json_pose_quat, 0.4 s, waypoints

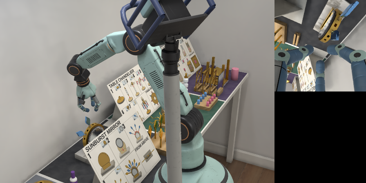R 498 -68 285, -2 -30 -95, 99 -10 1, 29, tips 0 -23 147, 20 12 146, -20 11 146. Base. Camera -514 1253 1153, 45 -78 -43, -87 -50 -1
{"arm": {"position": [0.498, -0.068, 0.285], "rotation": [0.106, 0.734, 0.662, -0.112], "gripper": 0.029, "thumb": [0.000, -0.023, 0.147], "index": [0.020, 0.012, 0.146], "middle": [-0.020, 0.011, 0.146]}, "base": [0.000, 0.000, 0.000]}

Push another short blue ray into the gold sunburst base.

{"arm": {"position": [0.379, -0.144, 0.330], "rotation": [0.072, 0.728, 0.677, -0.085], "middle": [-0.019, 0.011, 0.146]}}
